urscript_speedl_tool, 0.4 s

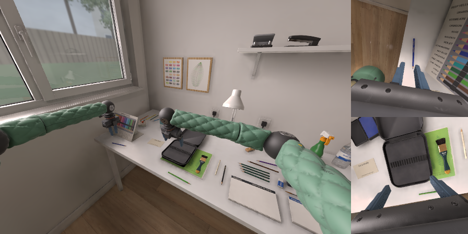R -11 472 627, 15 96 24, 86 0 -51, 104. L -462 514 787, 0 100 -1, 50 1 87, 26. Base. Camera 638, 0 43 90, 100 0 0

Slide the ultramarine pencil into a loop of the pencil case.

speedl(in_tool([0.000, 0.000, 0.000, 0.00, 0.00, 0.00]), a=5) # right
rq_move(14) # right
speedl(in_tool([0.143, 0.002, 0.108, -0.01, 0.00, -0.48]), a=5) # left
rq_move(196) # left
set_base([0.000, 0.000, 0.000])
